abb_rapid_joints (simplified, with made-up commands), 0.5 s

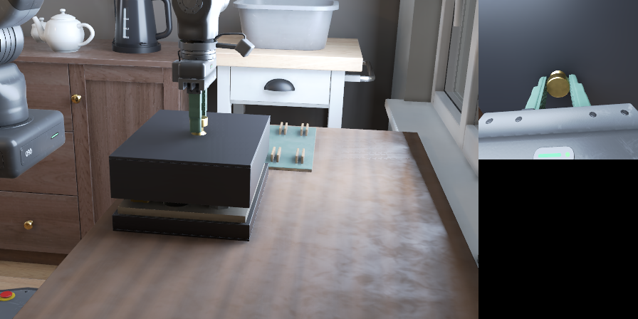R joints 10 42 82 0 56 -10, 560 -159 155, 0 0 -100, 0 -100 0, 33. Torso joints 435. Base. Camera 800 -1253 464, -14 94 -32, 99 15 1
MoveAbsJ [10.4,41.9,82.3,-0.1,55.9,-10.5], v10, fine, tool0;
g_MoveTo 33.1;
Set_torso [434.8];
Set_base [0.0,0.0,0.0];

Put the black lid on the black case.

MoveAbsJ [10.6,42.9,82.7,-0.1,54.4,-10.6], v30, fine, tool0;
g_MoveTo 24.5;
